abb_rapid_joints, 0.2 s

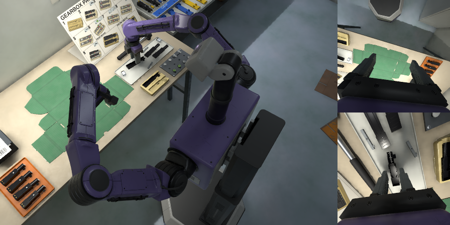R joints 104 28 53 61 -39 -84 -24, 635 -252 43, 0 0 -100, -95 30 0, 32. L joints 152 44 54 107 96 111 -167, 427 189 309, 0 0 -100, 0 100 0, 94. Torso joints 686. Base. Camera -108 499 1260, 29 -41 -86, -82 -57 0
T_ROB_R: MoveAbsJ [103.9,27.9,53.0,61.1,-38.9,-84.1,-23.7], vmax, fine, tool0;
T_ROB_R: g_MoveTo 32.3;
T_ROB_L: MoveAbsJ [151.7,43.6,53.7,106.8,96.2,110.7,-166.5], vmax, fine, tool0;
T_ROB_L: g_MoveTo 94.0;
Set_torso [686.4];
Set_base [0.0,0.0,0.0];

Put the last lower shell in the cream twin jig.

T_ROB_R: MoveAbsJ [102.8,27.0,53.0,59.9,-39.2,-83.3,-24.1], vmax, fine, tool0;
